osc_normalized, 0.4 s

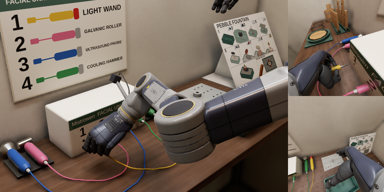R 554 -72 386, 19 37 -91, 74 -66 -12, 96, tips 15 -12 123, 21 106 124, 4 106 125, -13 107 122, -28 104 102. L 587 413 48, 42 3 -90, 7 -100 0, 3, tips 18 -34 106, 18 -58 108, 6 -45 63, -10 -43 56, -22 -42 51. Base. Camera -75 836 572, 67 -61 -42, -68 -74 0

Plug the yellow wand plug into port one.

[0.000, 0.000, 0.000, 0.000, 0.000, 0.000, -1.00, 0.000, 0.000, 0.000, 0.000, 0.000, 0.000, 0.000, 0.000, 0.000, 0.000, 0.000, 0.000, 0.000, 0.000, 0.000, 0.064, 0.004, -0.077, -0.008, 0.003, -0.003, 1.00, 0.000, 0.000, 0.000, 0.000, 0.000, 0.000, 0.000, 0.000, 0.000, 0.000, 0.000, 0.000, 0.000, 0.000, 0.000, 0.000, 0.000, 0.000]
